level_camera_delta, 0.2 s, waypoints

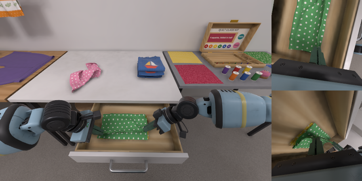R 51 457 243, -68 74 -1, -35 -34 -87, 2. L -162 457 224, 36 91 19, -1 21 -98, 2. Base. Head 0 42. Camera 1201, 0 67 74, 100 0 0

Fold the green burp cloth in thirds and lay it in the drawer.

R500470520499500500499 L500470520500500501498 B500500500
